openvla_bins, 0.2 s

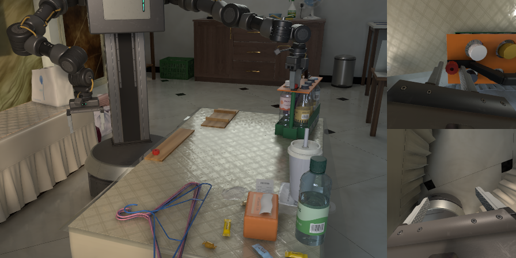R -427 -3 1453, 1 94 34, -96 11 -26, 110. L 426 -186 1517, 1 94 34, 65 -26 71, 39. Base. Camera 584, -1 -94 -34

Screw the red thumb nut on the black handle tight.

128 128 128 128 128 128 255 128 128 128 128 128 128 50 128 128 128
